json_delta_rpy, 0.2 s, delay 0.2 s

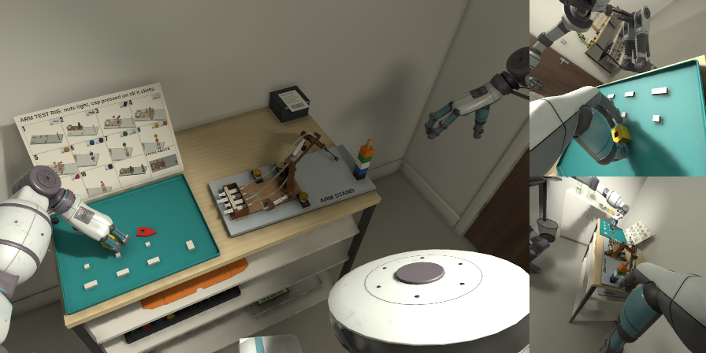R 805 -449 222, 0 1 -100, 9 100 1, 119, tips 21 -14 152, 30 130 154, 6 130 155. L 622 587 32, 22 -10 -97, 44 90 0, 42, tips 21 -27 153, 33 -89 155, 9 -89 155. Base. Camera -36 240 1015, 66 -9 -75, -10 -99 4

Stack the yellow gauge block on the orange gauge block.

{"left": {"grip": 0.26, "thumb": {"thumb_x": 0.0, "thumb_y": -2.0, "thumb_z": 0.0}, "index": {"index_x": 0.0, "index_y": 2.0, "index_z": 0.0}, "middle": {"middle_x": 0.0, "middle_y": 1.0, "middle_z": 0.0}}}
